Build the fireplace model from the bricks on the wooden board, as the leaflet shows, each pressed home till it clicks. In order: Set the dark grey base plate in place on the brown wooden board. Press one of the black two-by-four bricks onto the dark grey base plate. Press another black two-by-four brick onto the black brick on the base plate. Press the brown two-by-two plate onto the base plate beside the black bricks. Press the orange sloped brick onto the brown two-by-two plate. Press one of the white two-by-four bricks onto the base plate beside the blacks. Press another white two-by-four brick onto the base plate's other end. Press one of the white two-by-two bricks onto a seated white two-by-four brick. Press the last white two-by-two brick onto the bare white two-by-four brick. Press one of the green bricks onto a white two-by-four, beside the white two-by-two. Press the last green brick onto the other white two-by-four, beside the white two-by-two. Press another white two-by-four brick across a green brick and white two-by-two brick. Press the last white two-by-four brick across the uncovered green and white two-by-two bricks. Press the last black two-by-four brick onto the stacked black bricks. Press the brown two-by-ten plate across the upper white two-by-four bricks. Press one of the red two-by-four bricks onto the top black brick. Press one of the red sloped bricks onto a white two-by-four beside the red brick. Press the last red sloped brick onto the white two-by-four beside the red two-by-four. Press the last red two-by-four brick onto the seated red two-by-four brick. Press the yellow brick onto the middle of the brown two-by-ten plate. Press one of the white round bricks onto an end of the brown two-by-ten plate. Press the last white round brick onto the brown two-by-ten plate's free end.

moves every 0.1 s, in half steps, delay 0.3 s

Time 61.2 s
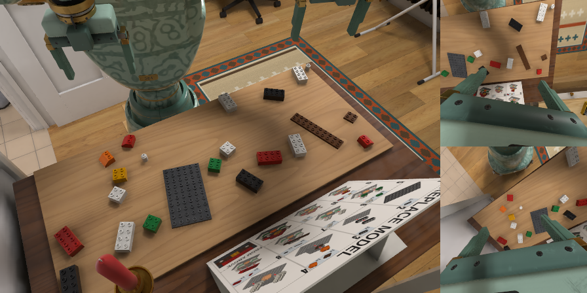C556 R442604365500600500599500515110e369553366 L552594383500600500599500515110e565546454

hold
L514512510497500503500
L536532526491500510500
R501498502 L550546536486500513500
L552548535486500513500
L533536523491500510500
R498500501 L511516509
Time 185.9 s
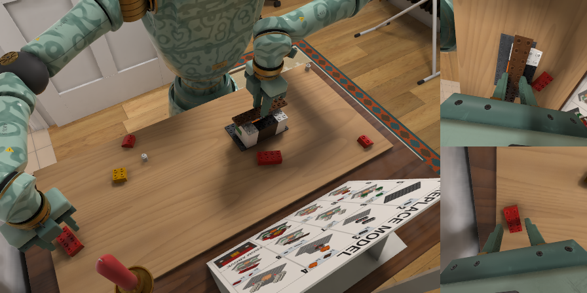C556 R418661299500600499566501575046e402608369 L528651383499600500550500413024e590590426

R502520499 L504532499
R504514499 L504534499
R506508498502502499500
L504518501
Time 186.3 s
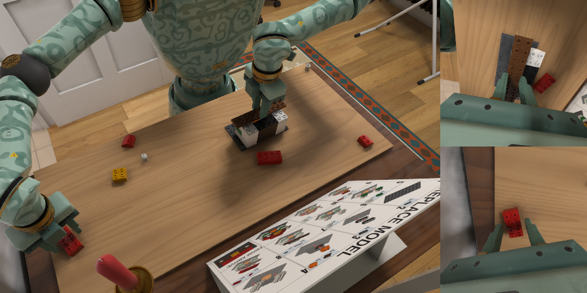C556 R417666299500600499566501575046e402609369 L527652383499600501550501413025e590591426

R503502497500500500500 L504506501
L504504499
hold
hold
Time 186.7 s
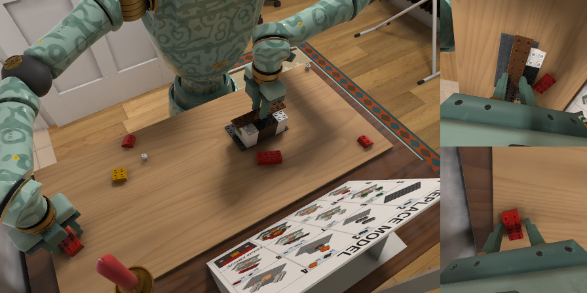C556 R417667299500600500567500574046e402610369 L527653383498600500550501413025e590592426

hold
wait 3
R503502501
hold
hold
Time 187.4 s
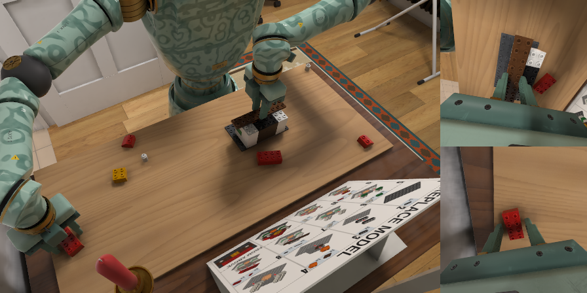C556 R417667299500600499567500575046e402610369 L527653383498600501550501413025e590592426

hold
R502502499500500500460 L504504501500500500510
R502502499500500500460 L504504501500500500508
R504502501500500500469
hold
R507488502 L506488498
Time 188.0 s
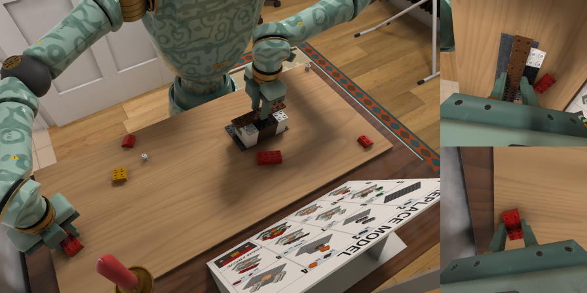C556 R417667299501600499567500575030e402610369 L528653383499600500550501413034e590591426

R510460505 L514462497
R532446519500494500500 L539456495
R562452540502482499500 L576472489
R583464552503474501500 L602492482501500502514
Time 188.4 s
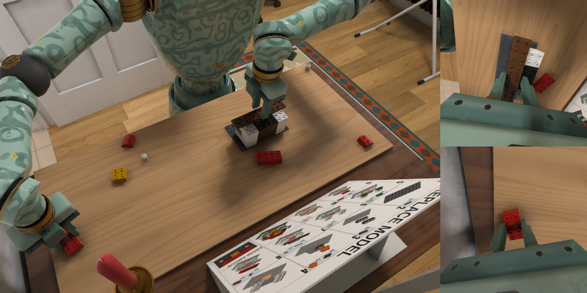C556 R418665299501600499567500575030e402610370 L528651383499600501550501413033e590591426

R590472554503472501500 L608508482
R589474556502472499500 L606514483500502500500
R590476558502474499500 L606518483
R592480557502474499500 L606522483499502498500
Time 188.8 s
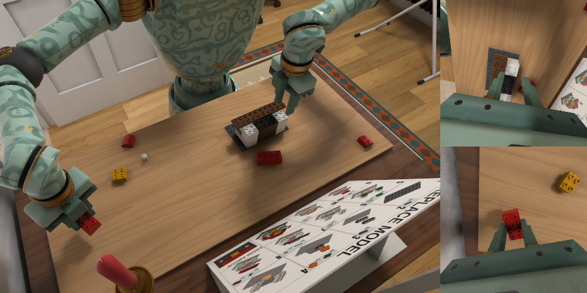C556 R431654308500600498555501583030e399606371 L545645380498600500550501413046e598588432

R593482557504472499500 L606526483
R593484555504472499500 L604528483
R593486555502472499500 L602530482
R593486557502472499500 L602534482500502500500
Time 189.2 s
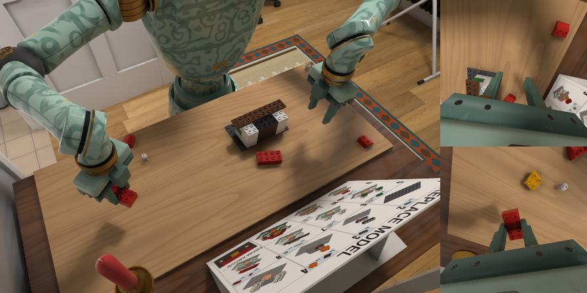C556 R450649321500600498538501593030e400606370 L568649377498600500549501413047e607593439

R592488557502472499500 L602538482
R591490556502472499500 L590538484
R593488555502474499500 L569536487497500499500
R591490556502474499500 L543528490
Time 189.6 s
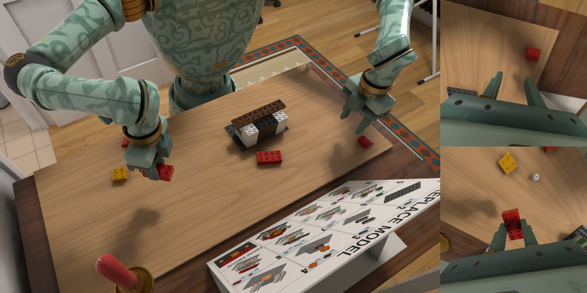C556 R469645334501600499517501599030e408606365 L591655373498600500548501412047e611600443

R592492557502472499500
R591494556502472499500
R591496556500474500500 L503504497
R593498555499474498500
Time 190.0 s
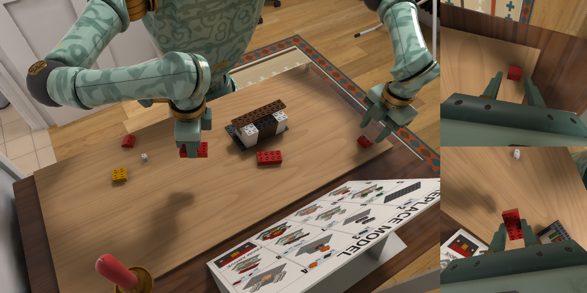C556 R488642347500600500496500600030e422605359 L603661371498600499548500412047e611605444

R593500557501474497500
R591504556502474499500
R591506556502472499500
R586514553501472497500
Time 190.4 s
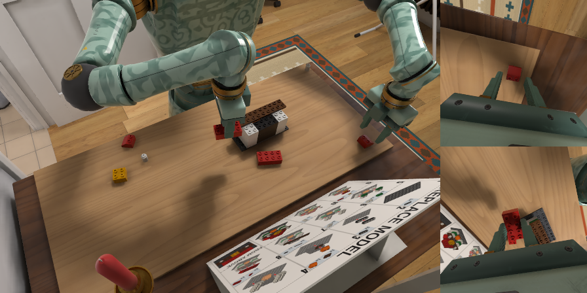C556 R508641360500600499476501597030e440605356 L603661371499600499548500412047e611605443

R577524546499474498500
R557530531500480500500
R528530514
R509524501501498497500
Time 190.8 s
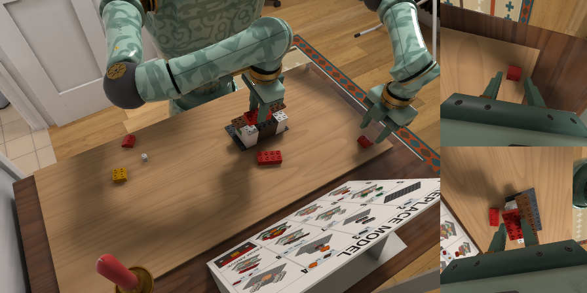C556 R527642372501600500456500590030e460605357 L603661371499600499548500412047e611605443

hold
R503504497
hold
hold
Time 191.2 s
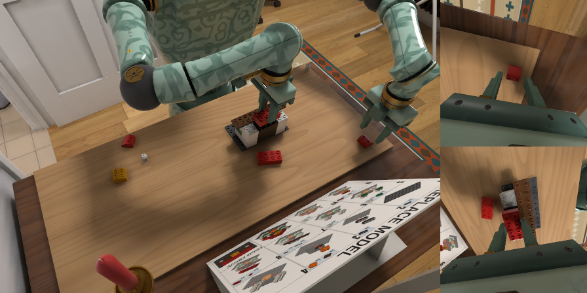C556 R532647375501600500450500587030e467608359 L603661371499600499548500412047e611605443

hold
hold
R505504496
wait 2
R504502499
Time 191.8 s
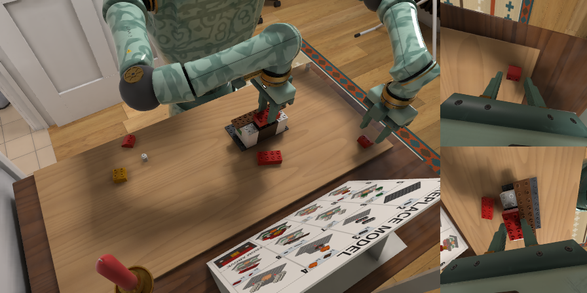C556 R531647375501600500450500587030e466608359 L603661371499600499548500412047e611605443

hold
R504504499 L503506497500502500500
R504512499 L502512495
R503520497 L502520495501502502500
R504516499 L502524495
R503508501 L503524497
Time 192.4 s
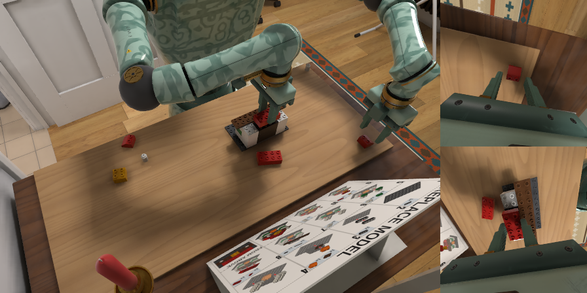C556 R531648375501600500450501587030e466608359 L603662371499600499547500412047e611605443

R503506501 L504522499
R504508499 L504522499
R504520499
R504534499
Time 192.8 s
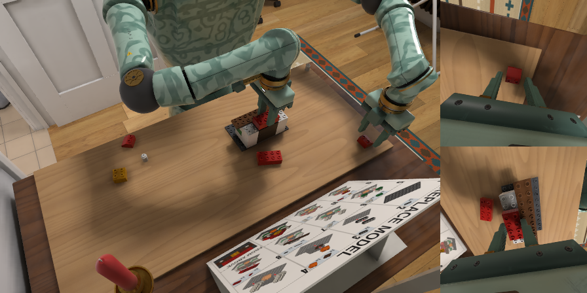C556 R531650375501600500450500587030e466610359 L603665371498600499547500411047e611608443

R504536499 L502506495
R504534499
R504524499
R504514499
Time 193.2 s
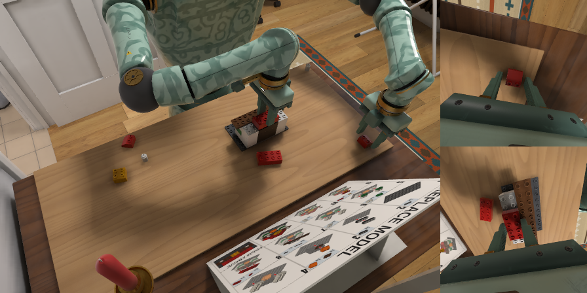C556 R531650375502600499450501587030e466610359 L603667371498600499547500411047e610609443

R504512499
hold
hold
hold
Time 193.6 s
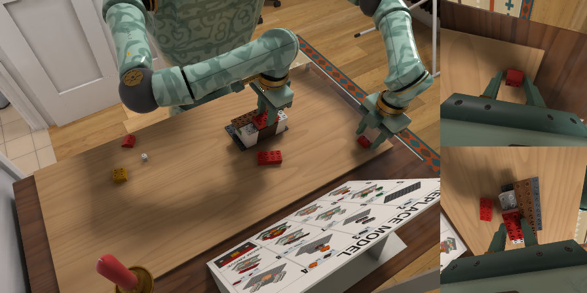C556 R531650375502600500450501587030e466611359 L603668371498600499547500411047e610609443

hold
hold
hold
L504506494
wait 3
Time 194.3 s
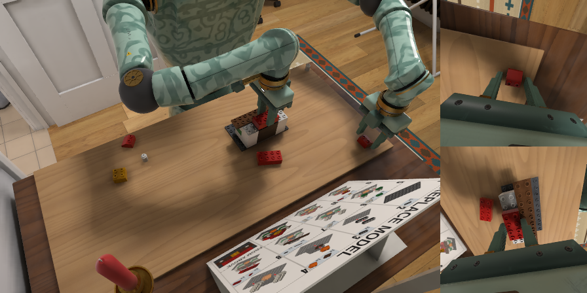C556 R531650375502600500450501587030e466610359 L603668371498600499547500412047e610609443

R504508499
R504504499
hold
R506504498501498502500
hold
R506506500
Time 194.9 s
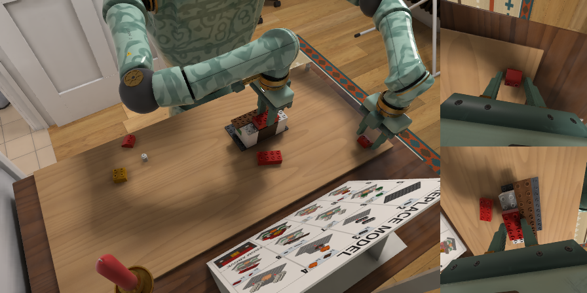C556 R531650375502600500450501587030e466610359 L603668371498600499547500411047e610609443

hold
R504508499
R504520499
R504532499
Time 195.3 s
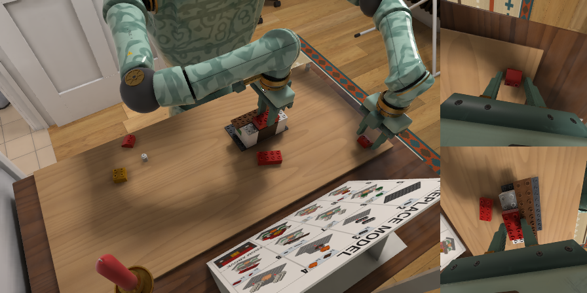C556 R531650375501600500450500586030e466610359 L603668371498600499547500411047e610609443

R504534499
R503526497
R503516497
R504508499
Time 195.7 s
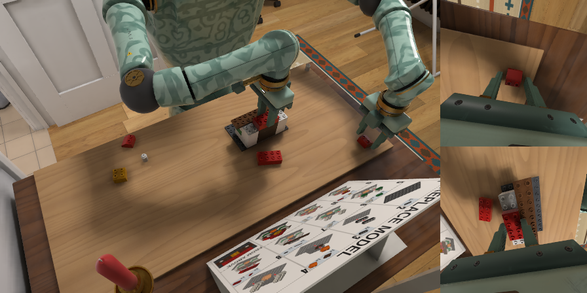C556 R531651375502600500450501586030e466611359 L603668371498600499547500411047e610609443

R504506499
hold
hold
hold
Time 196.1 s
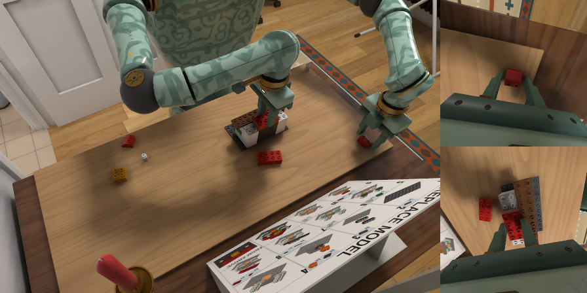C556 R532651375501600500450501586030e466611359 L603668371498600499547500412047e610609443

R504504499501500502510 L503504497500500500460
R504504499501500502509 L503504497500500500460
L503504497500500500469
R503504497
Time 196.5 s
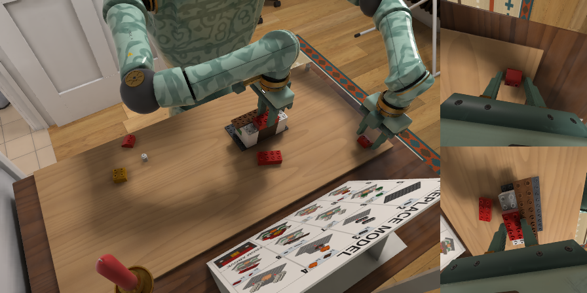C556 R532651375501600500450501586030e466611359 L603668371498600499547500412044e610609443

R503500497 L501500497
R501476497 L494478500
R492454496 L482454502
R461458492 L458444506
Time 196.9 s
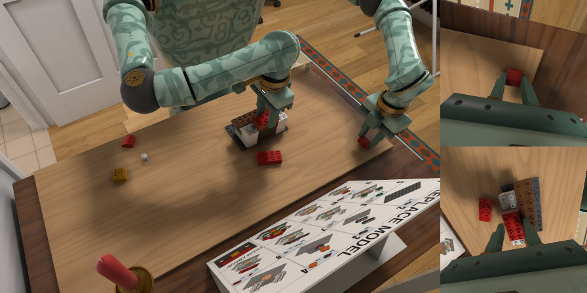C556 R531652375501600500450500586039e466611359 L603668371499600499547500412030e610609443

R431474483 L434444510
R415488480 L422450512503498501500
R411498482 L418458513
R412508484 L414464515501498502500
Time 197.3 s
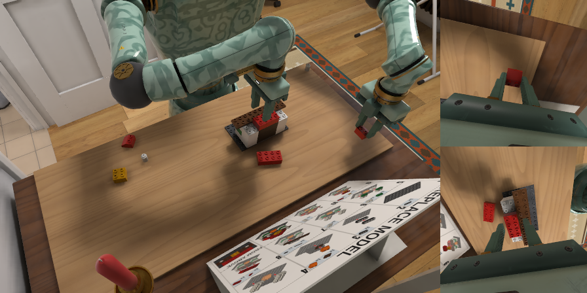C556 R525643374501600500450501586039e463606358 L596657372499600499547499411030e611604444

R414516483 L410468516
R432522485 L408472515
R454524490 L408476515503498501500
R479518494 L408482517
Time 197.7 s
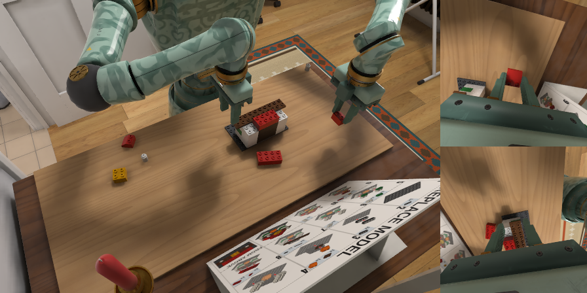C556 R505643370501600500450501586039e443605356 L577646375499600499548500412030e610596442

L408490517501498502500
L416502514
L430514511
L460524505
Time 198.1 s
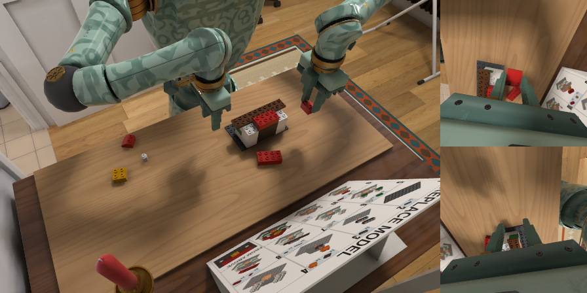C556 R496646369501600500450500586039e430607357 L555641379499600500549500413030e605589438

L490528501
R504502499 L502520499
L504508499
hold
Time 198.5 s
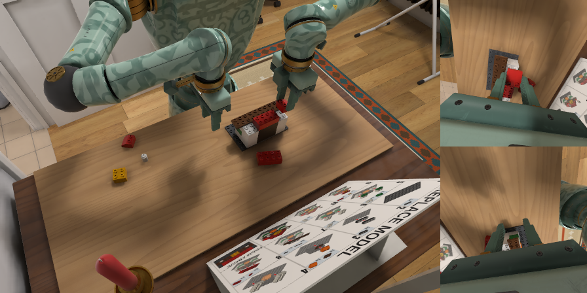C556 R496646369501600500450500586039e430607357 L543644381499600500549501413030e599587432

hold
hold
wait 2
L503502501
hold
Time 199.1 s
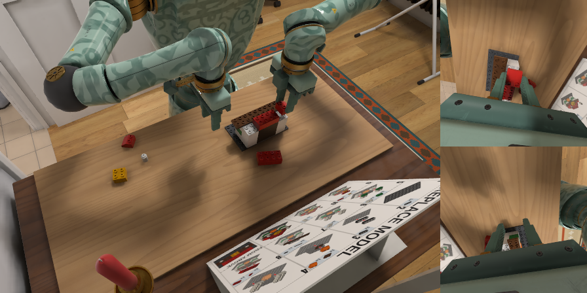C556 R495646369501600500450500586039e430607357 L543645381498600500549501413030e599589432

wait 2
L502520499500498500500
L502536499500496500500
L499532498
L497518499
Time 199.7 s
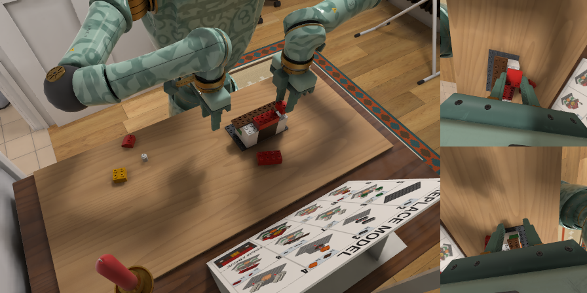C556 R495646369501600500450500586039e430607357 L543645382498600500549501413030e599589432

L498512501
L501508502
L503506501
L503508501
